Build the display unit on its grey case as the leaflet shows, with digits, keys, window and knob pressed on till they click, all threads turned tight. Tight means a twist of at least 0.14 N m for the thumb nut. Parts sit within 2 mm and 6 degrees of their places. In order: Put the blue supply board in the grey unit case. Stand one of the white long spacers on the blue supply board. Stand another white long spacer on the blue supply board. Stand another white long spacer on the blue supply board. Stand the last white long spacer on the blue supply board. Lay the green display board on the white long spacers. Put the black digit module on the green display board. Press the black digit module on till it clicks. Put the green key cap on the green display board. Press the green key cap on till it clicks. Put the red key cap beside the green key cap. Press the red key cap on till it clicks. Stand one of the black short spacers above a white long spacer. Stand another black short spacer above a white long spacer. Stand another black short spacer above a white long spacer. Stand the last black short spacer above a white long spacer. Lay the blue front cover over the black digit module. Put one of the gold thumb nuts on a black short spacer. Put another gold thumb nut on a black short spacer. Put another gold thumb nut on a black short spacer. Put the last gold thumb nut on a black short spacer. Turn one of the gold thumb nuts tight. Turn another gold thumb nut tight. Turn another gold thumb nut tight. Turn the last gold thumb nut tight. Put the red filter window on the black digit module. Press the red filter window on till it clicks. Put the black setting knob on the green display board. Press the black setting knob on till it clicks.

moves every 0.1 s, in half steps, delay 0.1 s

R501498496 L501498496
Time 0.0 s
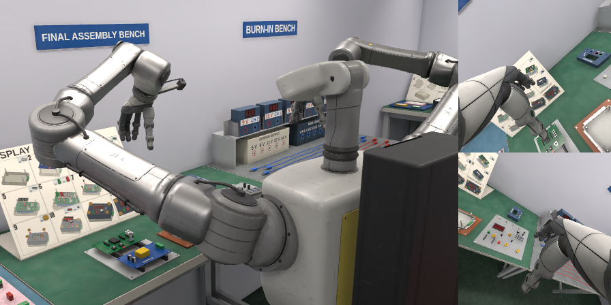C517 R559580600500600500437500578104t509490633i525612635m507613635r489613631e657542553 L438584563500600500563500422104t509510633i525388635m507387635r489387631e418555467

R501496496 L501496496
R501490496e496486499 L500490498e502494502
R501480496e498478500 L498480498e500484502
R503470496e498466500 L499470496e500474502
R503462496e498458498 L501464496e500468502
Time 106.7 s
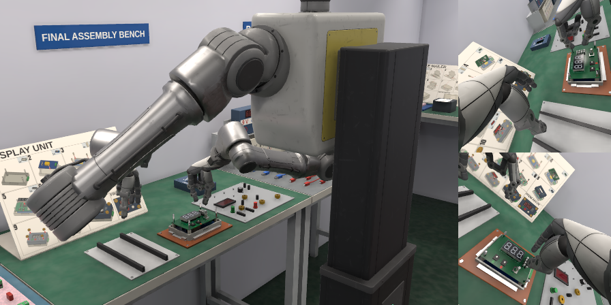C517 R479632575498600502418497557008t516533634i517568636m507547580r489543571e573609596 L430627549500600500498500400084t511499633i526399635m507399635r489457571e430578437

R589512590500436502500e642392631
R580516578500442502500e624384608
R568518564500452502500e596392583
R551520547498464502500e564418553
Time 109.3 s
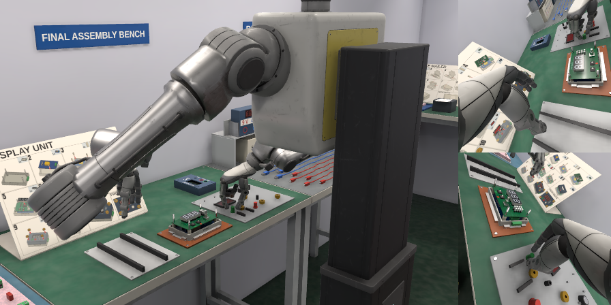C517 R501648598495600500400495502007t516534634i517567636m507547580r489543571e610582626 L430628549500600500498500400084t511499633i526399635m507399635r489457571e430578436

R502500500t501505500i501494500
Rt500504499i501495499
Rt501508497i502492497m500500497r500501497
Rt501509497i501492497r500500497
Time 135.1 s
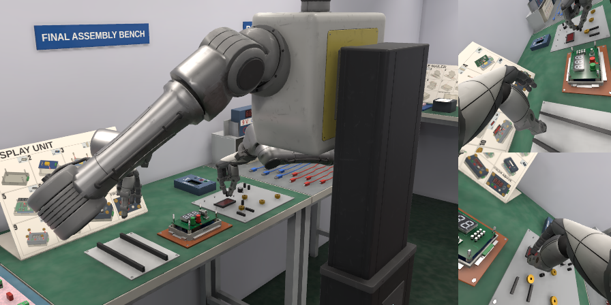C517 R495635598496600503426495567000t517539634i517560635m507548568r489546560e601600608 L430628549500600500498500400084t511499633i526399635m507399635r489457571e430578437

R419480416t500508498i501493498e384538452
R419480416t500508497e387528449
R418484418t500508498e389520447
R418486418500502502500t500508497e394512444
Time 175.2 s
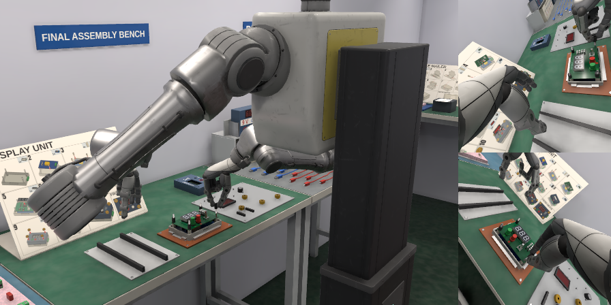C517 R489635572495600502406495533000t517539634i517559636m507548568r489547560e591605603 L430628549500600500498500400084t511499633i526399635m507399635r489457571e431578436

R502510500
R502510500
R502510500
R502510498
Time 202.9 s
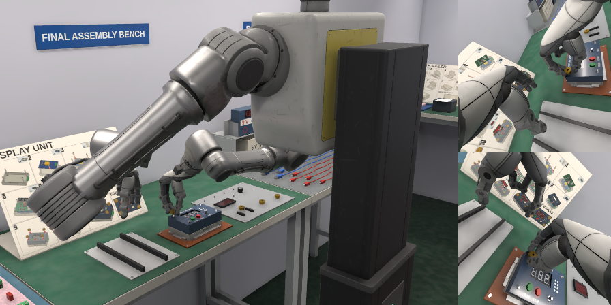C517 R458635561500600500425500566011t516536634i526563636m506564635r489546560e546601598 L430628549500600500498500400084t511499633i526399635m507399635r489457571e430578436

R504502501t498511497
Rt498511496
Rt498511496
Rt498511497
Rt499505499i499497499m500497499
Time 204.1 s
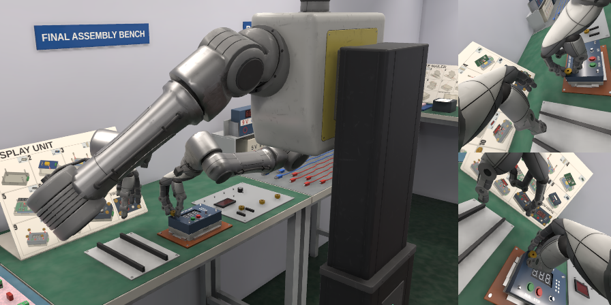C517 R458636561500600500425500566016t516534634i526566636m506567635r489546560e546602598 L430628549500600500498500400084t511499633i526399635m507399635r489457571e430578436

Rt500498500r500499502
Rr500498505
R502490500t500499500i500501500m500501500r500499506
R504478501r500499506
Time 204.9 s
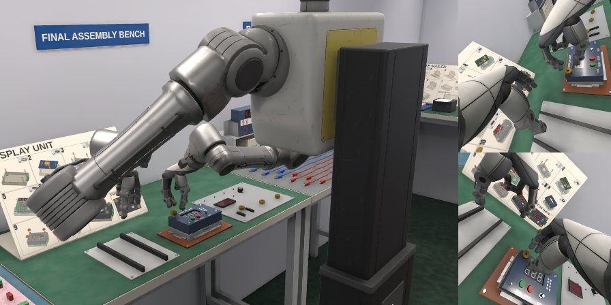C517 R462631563500600500422500563024t515530634i526571636m507571635r489544571e548601601 L430628549500600500498500400084t511499633i526399635m507399635r489457571e430578436

R595494575500470500500e611464600
R606500582500466500500e633448601
R610504585500466500500e644432597
R612508585500466500500e649414590
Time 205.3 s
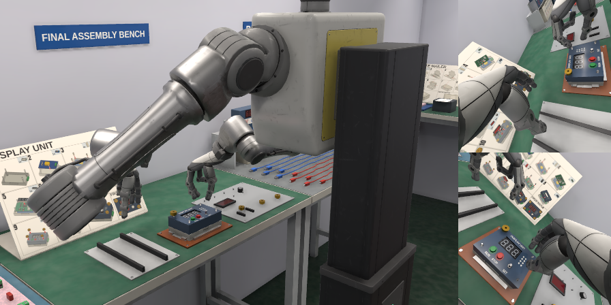C517 R481630579500600500410499544024t515530634i526571636m507571635r489544571e569594619 L430628549500600500498500400084t511499633i526399635m507399635r489457571e430578436

R610510585498464500500
R610512585498464498500
R610514585500464500500
R610518585500464500500e620366532
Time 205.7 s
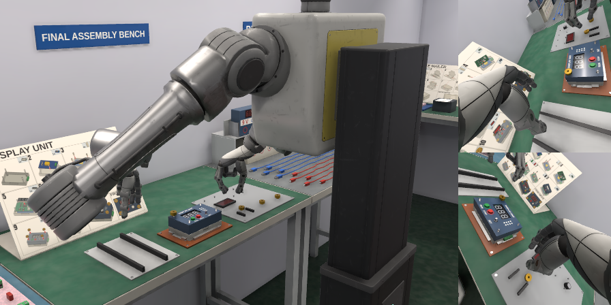C517 R506633599500600500401500517024t515530634i526571636m506571635r489544571e607568637 L430628549500600500498500400084t511499633i526399635m507399635r489457571e430578436

R602520580500468500500
R588522571498472500500
R566524552498480500500
R539526533500488500500
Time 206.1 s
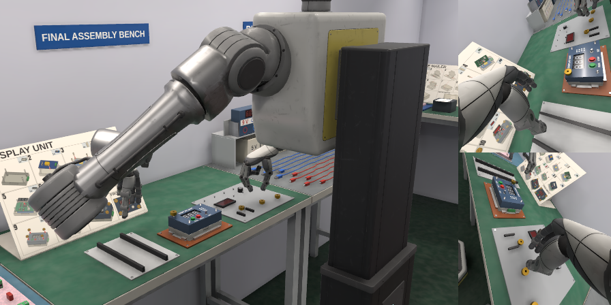C517 R524637613500600500400500497024t515530634i526571636m506571635r489544571e623547639 L431628549500600500498500400084t511499633i526399635m507399635r489457571e430578436

R520522513500494500500
hold
hold
hold
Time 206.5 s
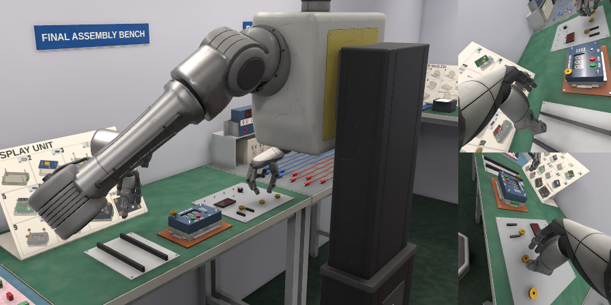C517 R527640615500600500400500494024t515530634i526571636m506571635r489544571e625547639 L430628549500600500498500400084t511499633i526399635m507399635r489457571e430578436

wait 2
R499500496
hold
R498498498
hold
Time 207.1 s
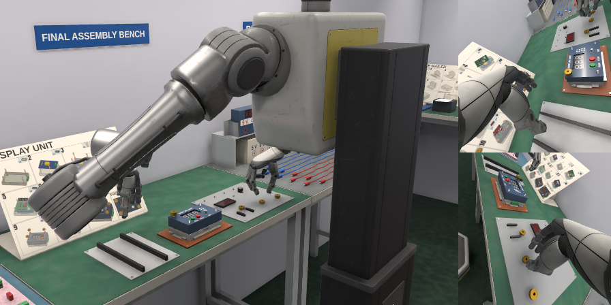C517 R526641615500600500400500494024t515530634i526571636m506571635r489544571e624547639 L430628549500600500498500400084t511499633i526399635m507399635r489457571e430578436

hold
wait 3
R502508498
R502520498502498498500
R500530498
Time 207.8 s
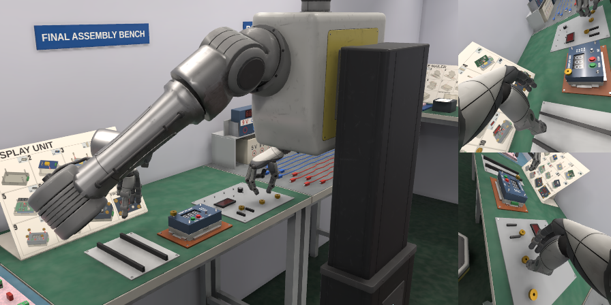C517 R526641615500600500400500494024t515530634i526571636m506571635r489544571e624547639 L430628549500600500498500400084t511499633i526399635m507399635r489457571e430578436

R500536500
R500532498
R502524498t500502500i500497500m500498500
Rt501506500i500494500m500495500
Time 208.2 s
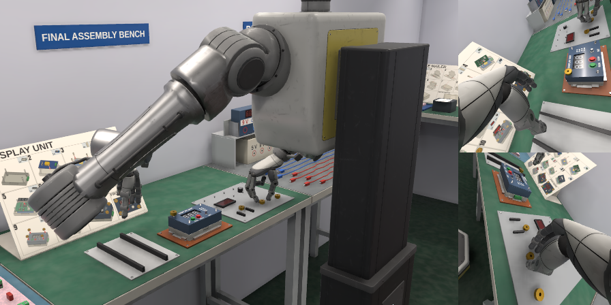C517 R526648615501600501400501493024t515530634i526571636m506571635r489544571e623553637 L430628549500600500498500400084t511499633i526399635m507399635r489457571e430578436

Rm500495500
R500498498t501505500i499494500m500495500
Rt501505500i499494500m500495500
Rt500503499i499498499m500498499
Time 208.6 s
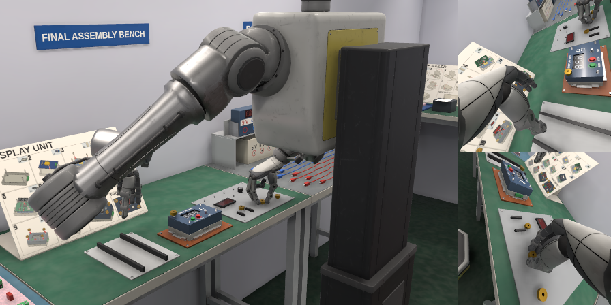C517 R526649615500600501400501493014t516535635i526565636m506566636r489544571e623554637 L430628549500600500498500400084t511499633i526399635m507399635r489457571e430578436

Rt501508497i499498498m500498498r500500498
Rt501513496i499496498m500496497r500500497
Rt501512496r500500497
Rt501511497i499494498m500494498r500500497
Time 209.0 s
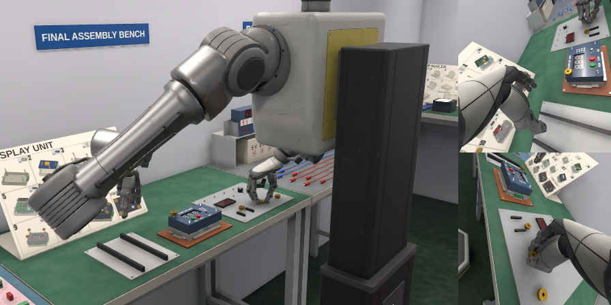C517 R526650615500600501400501493012t516537634i525564635m507566635r489544569e623554637 L430628549500600500498500400084t511499633i526399635m507399635r489457571e430578436

Rt500510497r500500497
Rt500510497r500500497
Rt500510497r500501497
R500496498t500510497r500501497
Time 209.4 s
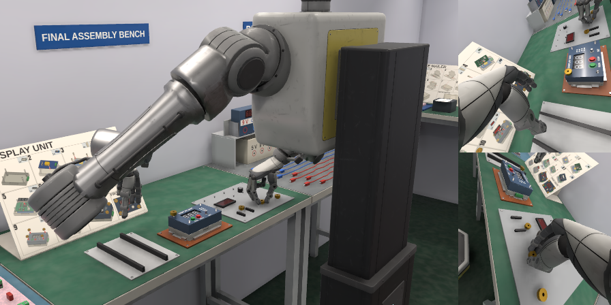C517 R526650615500600501400501493011t516537634i525564635m507566635r489544565e623554637 L430628549500600500498500400084t511499633i526399635m507399635r489457571e430578436

R500484498t500510497r500501497
R495470493t500510497r500501497
R482460477t500510497i499495499
R465458456t500510497r500501499
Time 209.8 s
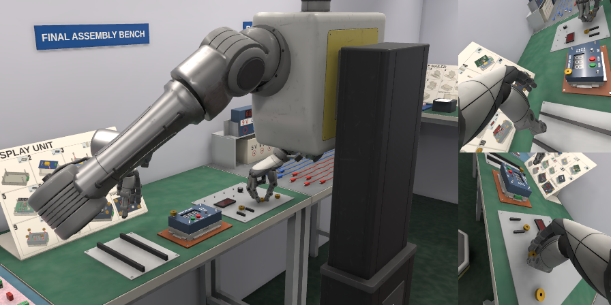C517 R526647615500600501400500493011t516537634i525564635m507565635r489545562e623552638 L430628549500600500498500400084t511499633i526399635m507399635r489457571e430578436

R446458432t500510497r500501499e451524516
R433460418t500510497
R426462411t500510497
R424466408t500510497
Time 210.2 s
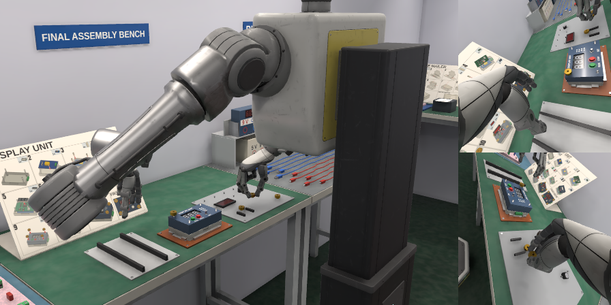C517 R516639603500600501400500493011t516537634i525564636m507565635r489546560e614557640 L431628549500600500498500400084t511499633i526399635m507399635r489457571e430578436

R426470409t500510497e402568494
R424472408t500510497e391566488
R424474408498500502500t500510497e386566477
R424478406t499510497e384564469
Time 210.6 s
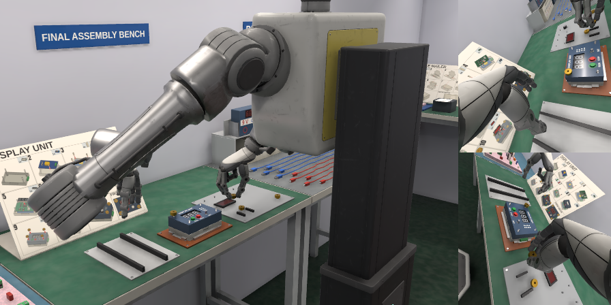C517 R500632584501600501400501493011t516537634i525564636m507565635r489546560e595571639 L430628549500600500498500400084t511499633i526399635m507399635r489457571e430578436

R424482406t499510497e381558460
R424482406t499510497e378552451
R426488411t499510497e383544446
R433494418t499510497e396536444
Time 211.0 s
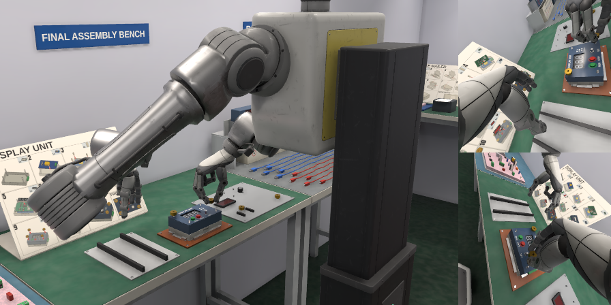C517 R484629565500600500400500493011t516537634i525564636m507565635r489546560e570583630 L430628549500600500498500400084t511499633i526399635m507399635r489457571e430578436

R446504432t499510497e423528449
R463514453t499510497e454520460
R484526477t499510497e484516475
R497532491t499510497e502512486
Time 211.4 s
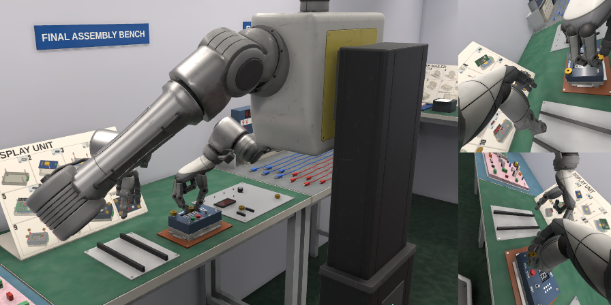C517 R472630551501600500400501493011t516537634i525564636m507565635r489546560e554590620 L430628549500600500498500400084t511499633i526399635m507399635r489457571e430578436

R502522500t499510497
Rt499510497
Rt499510497
Rt499510497
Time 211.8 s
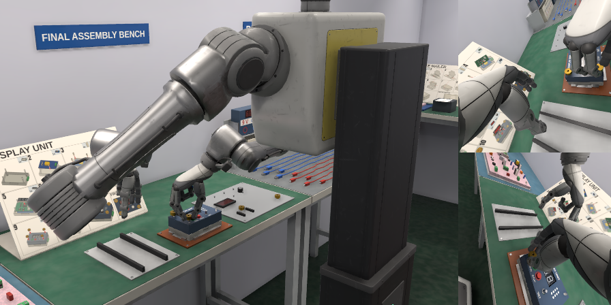C517 R471634550500600500400500493011t516537634i525564636m507565635r489546560e554591618 L430628549500600500498500400084t511499633i526399635m507399635r489457571e430578436

Rt499510497i500495498
Rt499510497
R506498501t499510497
R506498503t499510497
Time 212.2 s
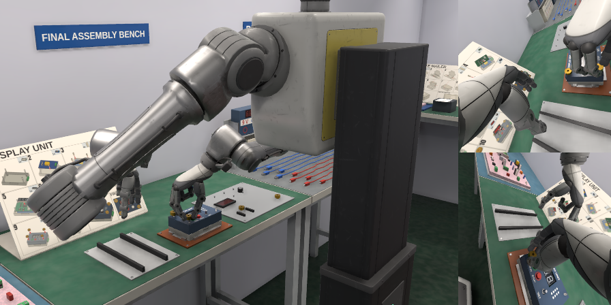C517 R471634550500600500400500493011t516537634i526563635m507565635r489546560e554591618 L430628549500600500498500400084t511499633i526399635m507399635r489457571e431578436

Rt499510497
Rt499510497
Rt499510497
Rt499510497
Rt499510497
Rt499510497
Rt499510497
Rt499510497
Rt499510497
Rt499510497
Rt498510497
R504500501t498510497
Rt498510497
R504502501t498510497
R502506500t498510497
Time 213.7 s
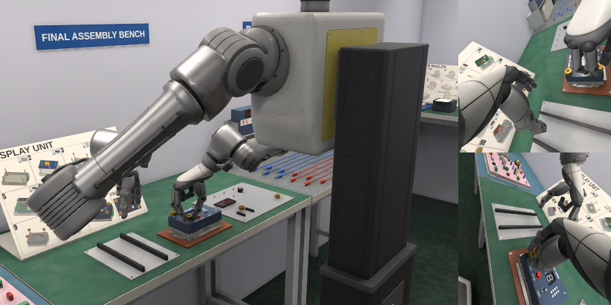C517 R471634550500600500400500493011t516537634i526563635m507565635r489546560e555591619 L430628549500600500498500400084t511499633i526399635m507399635r489457571e430578436

R502508500t498510497
R502506498t498510497
R504504499t498510497
Rt498510497
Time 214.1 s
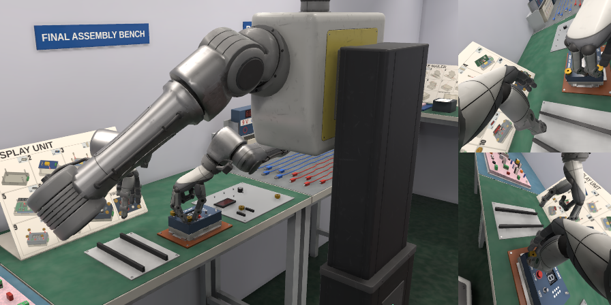C517 R471636550500600500400500493011t516537634i526563635m507565635r489546560e555592618 L430628549500600500498500400084t511499633i526399635m507399635r489457571e430578436

Rt498510497
Rt498510497
Rt498510497
Rt499505498i499498499m500498499
Rt500499500i500499500m500499500
Ri500501500m500501500
hold
Rt500499500i500501500m500501500
Ri500501500m500501500
Rt499496500i500504500m500504500
Rt500497500
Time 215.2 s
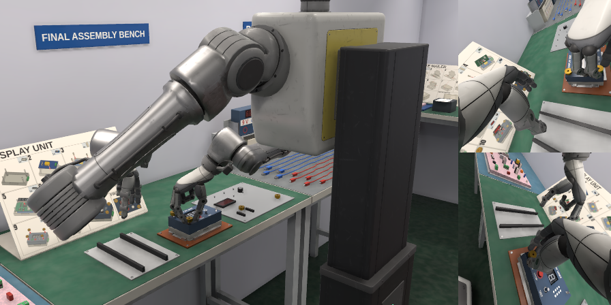C517 R471636550500600500400500493016t516535634i527566635m507568636r489546560e556592618 L430628549500600500498500400084t511499633i526399635m507399635r489457571e430578436

Rr500499501
Rm500499500r500498505
R502492500t500498500i499502500m500501500r500499507
R502478500m500501500r500500507
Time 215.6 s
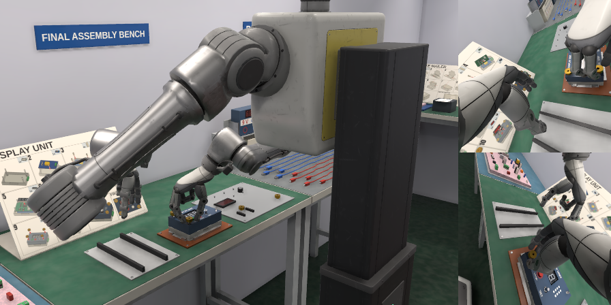C517 R471636550500600500400500493021t516532634i527569635m507570635r489545563e556592618 L430628549500600500498500400084t511499633i526399635m507399635r489457571e430578436

R511470510500502500500r500499506
R522470524500508500500
R543480546500514500500r500499502
R565488570500520500500r500500501e577486535
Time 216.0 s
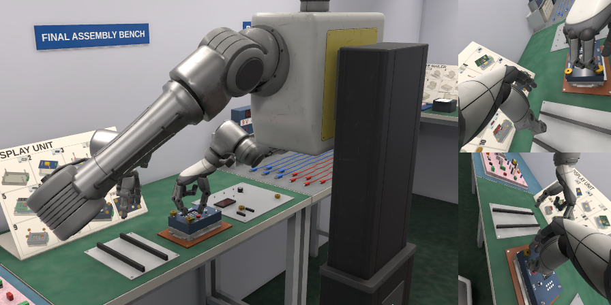C517 R474631553500600500400500497024t515531634i526571635m507571636r489544570e557591620 L430628549500600500498500400084t511499633i526399635m507399635r489457571e430578436

R583496589502526500500e605480542
R591500598500528500500e621474538
R594504603500530500500e631466532
R594508605500530500500e633456528
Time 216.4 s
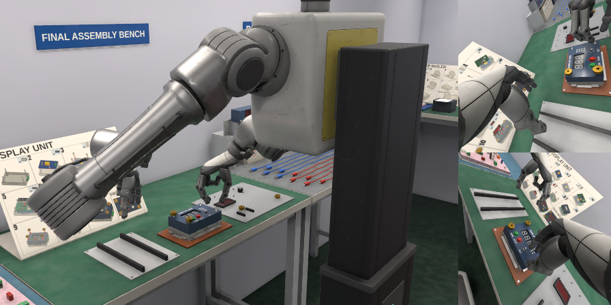C517 R493630575500600499402500518024t515530634i526571635m507571636r489544571e584585629 L430628549500600500498500400084t511499633i526399635m507399635r489457571e430578436

R594510605502530498500e630446522
R594512603502530498500e625438515
R594512603502532500500e620430508
R594514603500532500500e611426504
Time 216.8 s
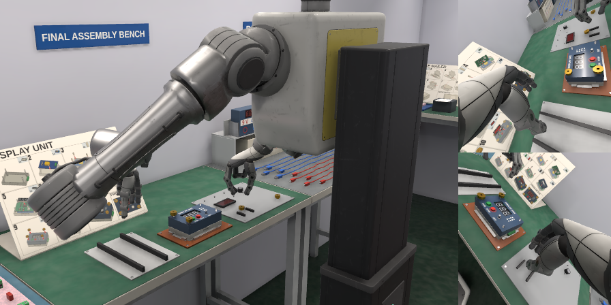C517 R512633596500600500408500539024t515530634i526571635m507571636r489544571e611573632 L430628549500600500498500400084t511499633i526399635m507399635r489457571e431578436

R594516603500530498500e601420501
R594518603502530498500e590418497
R588516596502528500500e572426492
R577518584502526500500e556440491
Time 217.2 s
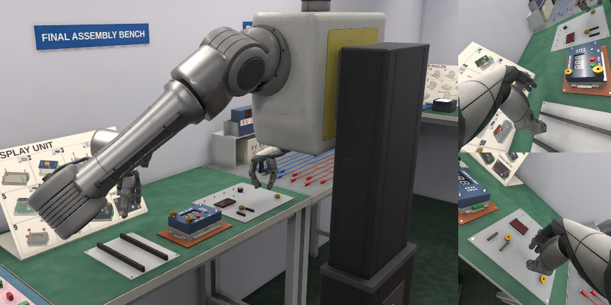C517 R529636615500600500417500555024t515530634i526571635m507571636r489544571e627560632 L430628549500600500498500400084t511499633i526399635m507399635r489457571e430578436

R560518565502520500500
R539518543502514500500
R521514522
R509506508
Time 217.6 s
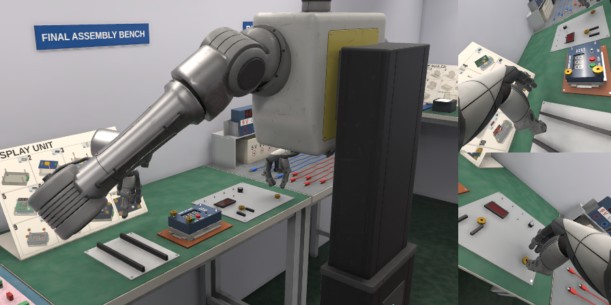C517 R540640628500600500424500566024t515530634i526571635m507571636r489544571e636550630 L431628549500600500498500400084t511499633i526399635m507399635r489457571e430578437

hold
hold
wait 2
R501500496
R499500496
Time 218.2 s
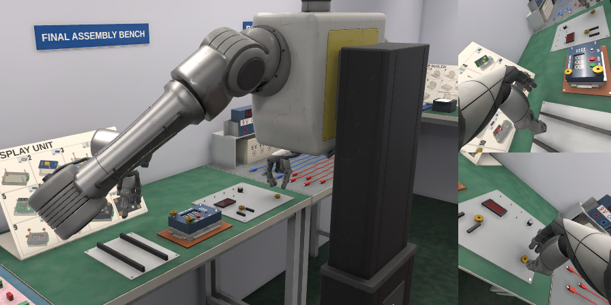C517 R540640628500600500425500566024t515530634i526571635m507571636r489544571e637550630 L430628549500600500498500400084t511499633i526399635m507399635r489457571e430578437

R499498496
hold
hold
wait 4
R500508498
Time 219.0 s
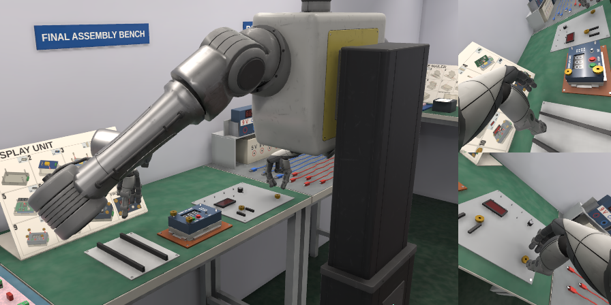C517 R540640628500600500425500566024t515530634i526571635m507571636r489544571e636551630 L430628549500600500498500400084t511499633i526399635m507399635r489457571e430578437

R500518498
R502530498500502500500
R500536498
R500532498
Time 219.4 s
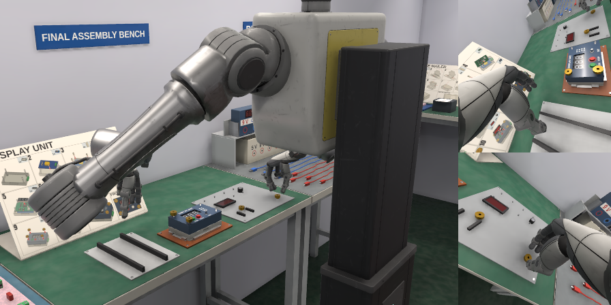C517 R540646628500600500425500566024t515530634i526571635m507571636r489544571e636555628 L430628549500600500498500400084t511499633i526399635m507399635r489457571e430578437

R501522496t500501500i500498500m500498500
R502510498t501504500i500495500m500495500
Ri500495500m500495500
Rt501504500i500495500m500494500
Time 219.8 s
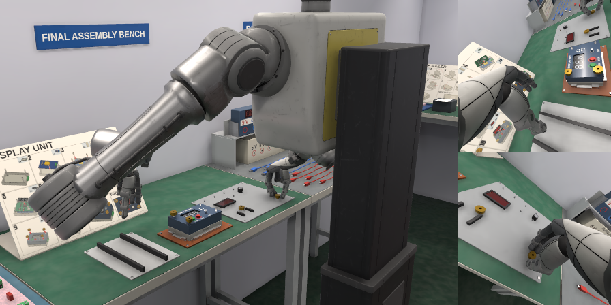C517 R540649628500600500425500566017t516534634i526567636m507567636r489544571e636558627 L430628549500600500498500400084t511499633i526399635m507399635r489457571e430578437

Rt501504500i500495500m500494500
Rt500499500i500494500m500494500
R500500498t500504499i499498499m500499499
Rt501510497i499498498m500499498r500500497
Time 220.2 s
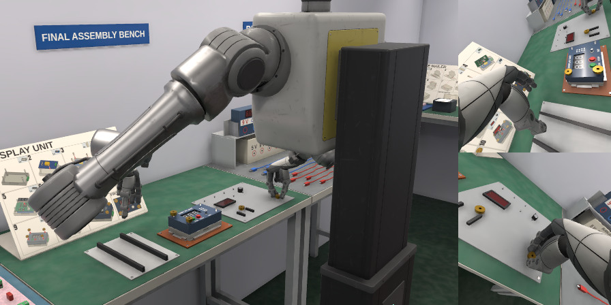C517 R540649628500600500425500566014t516533635i526562636m507563636r489544571e636558627 L430628549500600500498500400084t511499633i526399635m507399635r489457571e430578437

Rt501514496i499498498m500498497
Rt501511497i499496499m500496498r500500497
Rt501510497i499494498m500494498r500500497
Rt500509497i499493498r500500497
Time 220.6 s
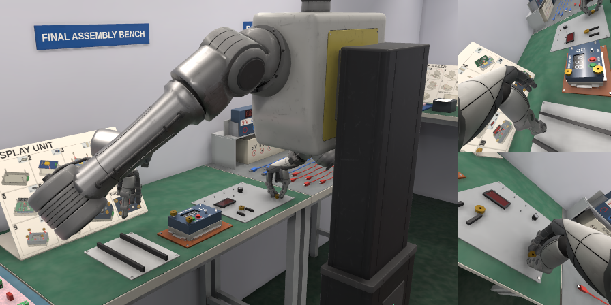C517 R540649628500600500425500566012t516536634i526565636m507564635r489544568e636558627 L430628549500600500498500400084t511499633i526399635m507399635r489457571e430578437

Rt500509498r500500497
R500496498t500510497m499495498r500501497
R495488493t501510497r500501497
R486478488t501511497i499495498r500501497
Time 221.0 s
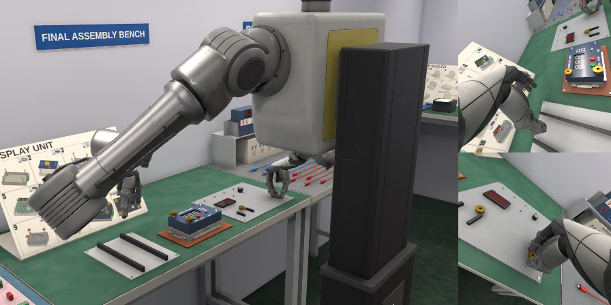C517 R540649628500600500425500566011t516536634i526563635m507563635r489544564e636558627 L430628549500600500498500400084t511499633i526399635m507399635r489457571e430578437

R464472472t500510497e471512515
R441470454t500510497r500501498
R419466440t500510497i499495499
R410466432t500510497r500501499
